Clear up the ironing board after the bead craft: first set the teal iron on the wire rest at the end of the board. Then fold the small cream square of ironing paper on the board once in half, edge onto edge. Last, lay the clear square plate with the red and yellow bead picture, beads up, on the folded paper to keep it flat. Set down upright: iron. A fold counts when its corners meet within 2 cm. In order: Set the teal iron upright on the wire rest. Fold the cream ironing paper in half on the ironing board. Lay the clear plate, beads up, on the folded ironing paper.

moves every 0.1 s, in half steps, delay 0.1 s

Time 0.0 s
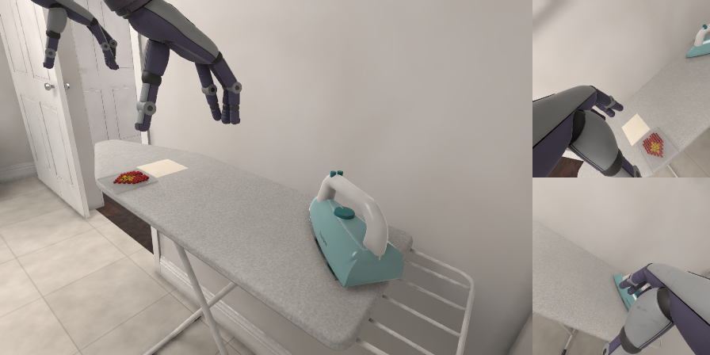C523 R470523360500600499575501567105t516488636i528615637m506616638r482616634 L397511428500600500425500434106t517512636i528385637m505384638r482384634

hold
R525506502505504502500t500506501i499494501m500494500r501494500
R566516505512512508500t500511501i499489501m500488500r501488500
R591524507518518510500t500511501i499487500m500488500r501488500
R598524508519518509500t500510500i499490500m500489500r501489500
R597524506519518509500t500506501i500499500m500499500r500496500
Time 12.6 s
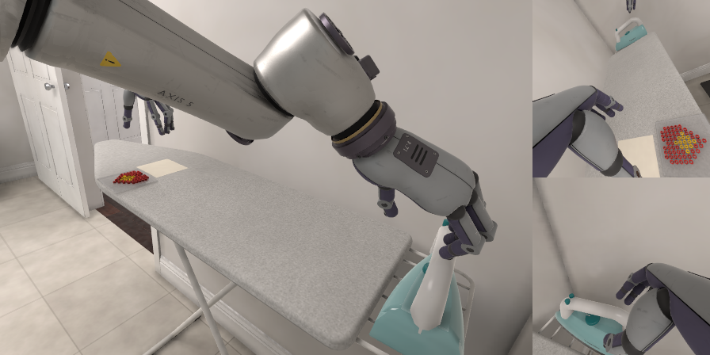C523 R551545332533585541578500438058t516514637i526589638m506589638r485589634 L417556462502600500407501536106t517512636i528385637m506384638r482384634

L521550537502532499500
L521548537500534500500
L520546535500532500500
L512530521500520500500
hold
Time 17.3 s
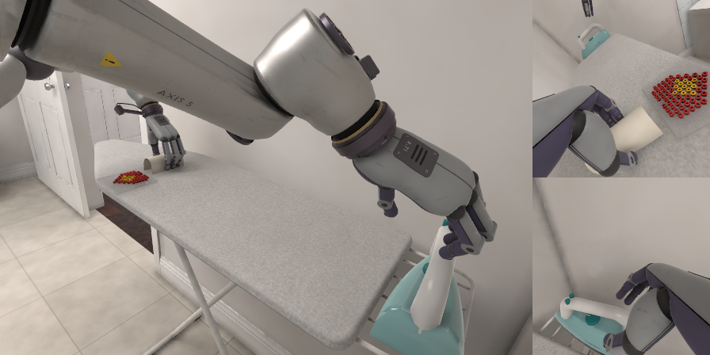C523 R551545332533585542578500438058t516514637i526589638m505589638r485589634 L425585470502600500423501564037t516478637i525425638m506425638r486424634

L508500494t500495500i499506500m500506500r500505500
L506500495t500495500i499506500m500506500r500505500
L506500495t500495500i499506500m500506500r500505500
L506500493t500495500i499506500m500506500r500505500
L507500492t500494500i499506500m500506500r500505500
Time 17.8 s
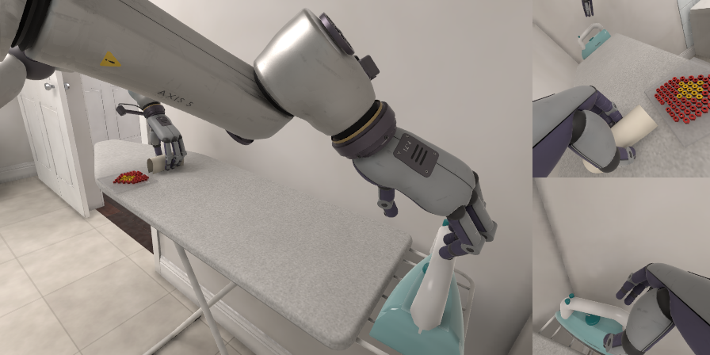C523 R551545332533585542578500438058t516514637i526589638m506589638r485589634 L427585468502600500423501564020t517471637i524435638m505434638r487432634

L508500494t500494500i499506500m500506500r500505500
L506500495t500494500i499506500m500506500r500505500
L503500497t500494500i499506500m500506500r500505500
Lt500494500i499506499m500506500r500505500
Lt500494500i500506499m500506500r500505500
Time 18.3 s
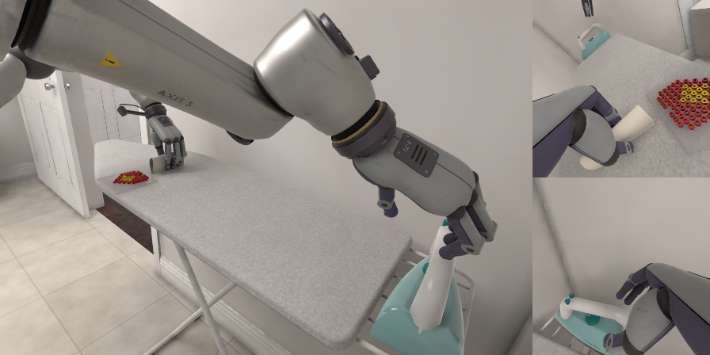C523 R551545332533585542578500438058t516514637i526589638m506589638r485589634 L428585467502600500423501564002t517462637i523444638m505444638r487440634

Lt500494500r500505500
Lt500493499r500505500
Lt500492499r500504500
Lt500493498m500502499
Lt501488496i499507497m500504497
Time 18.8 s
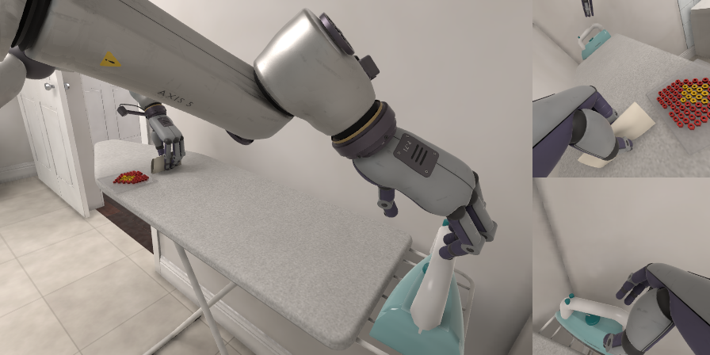C523 R551545332533585542578500438058t516514637i526589638m505589638r485589634 L428585467502600500423501564000t517459638i523445638m505447639r488447634

Lt501482494i499511496m500506497
Lt502480493i499512495m500506497
hold
Lt501482494i499511496m500504498r500499500
Lt500496498i500497501m500491501r499489502
Lt500521501i502473503m500469503r497470503
Lt500535500i503464501m500456501r496460500
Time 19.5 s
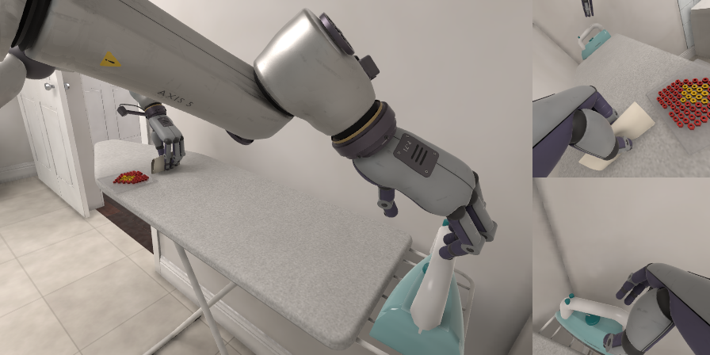C523 R551545332533585542578500438058t516514637i526589638m506589638r485589634 L428585467502600500423501564000t517458637i523443639m505443639r488441635

Lt500534500i503468499m500469499r497472498
Li502481497m500484497
Li501491498m500494498r499493499
Lt500503499i500496498
hold
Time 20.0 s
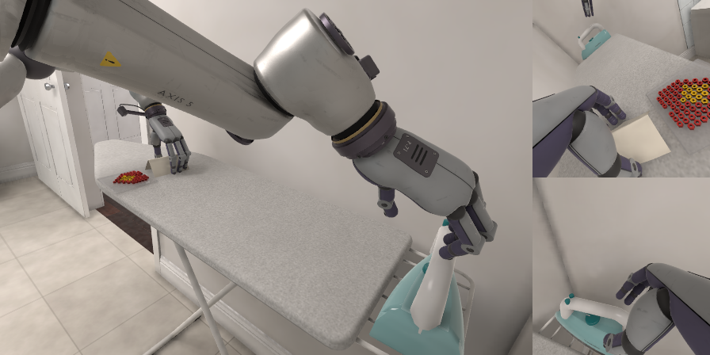C523 R551545332533585542578500438058t516514637i526589638m506589638r485589634 L428585467502600500423501564074t517494637i527404639m505403638r484404634

hold
hold
hold
L500490500500508500500t500495500i500505500m500503499r500502500
L501480502500516500500t500493500i499507500m500505499r500504500
L501478502500512500500m500505500
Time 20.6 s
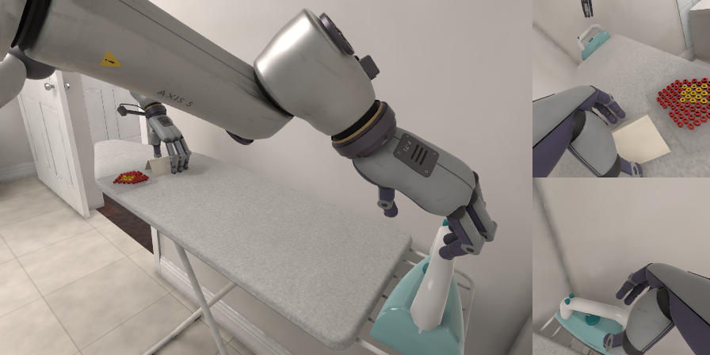C523 R551545332533585542578500438058t516514637i526589638m506589638r485589634 L428583467502600500425501567072t517493637i526405638m505404638r484403634

L500482500t500495500i499506500m500505500r500504500
L499488498t500495500i499505500m500505500r500504500
Li499505500m500505500r500505500
Lt500496500i500505500m500505500r500505500
Lt500496500i500504500m500504500r500505500
